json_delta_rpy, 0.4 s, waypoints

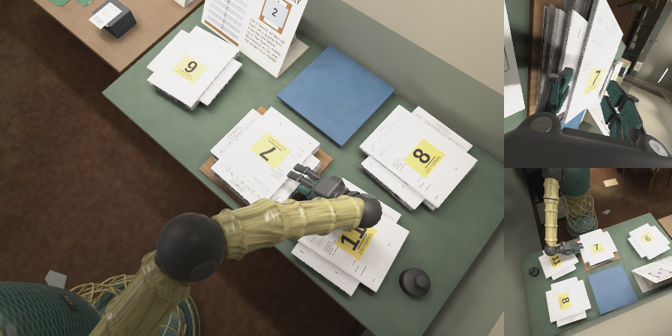R 874 -231 143, -1 84 -54, -1 54 84, 60. Base. Camera 568 -405 1160, 22 28 -93, 67 -74 -7

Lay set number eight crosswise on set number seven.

{"arm": {"position": {"x": -0.1, "y": -3.1, "z": 6.7}, "rotation": {"roll": 0.5, "pitch": -0.1, "yaw": -0.3}}, "base": {"forward": 0.1, "left": 0.0, "turn_left": -0.1}}
